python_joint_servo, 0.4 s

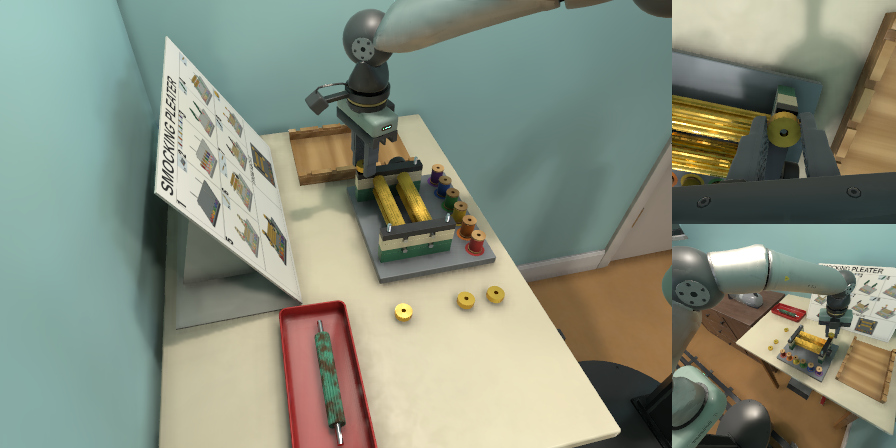R joints 38 46 8 70 -6 64 -48, 572 -359 99, 1 0 -100, 31 -95 0, 25. Torso joints 458. Camera 761 275 612, -15 -69 -71, -98 22 -1
arm.servo_j([0.670, 0.808, 0.134, 1.216, -0.105, 1.119, -0.842])
arm.gripper.move(0.025)
torso.move(0.458)

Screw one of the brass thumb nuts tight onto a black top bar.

arm.servo_j([0.548, 0.808, -0.083, 1.212, 0.069, 1.128, 0.020])
arm.gripper.move(0.000)
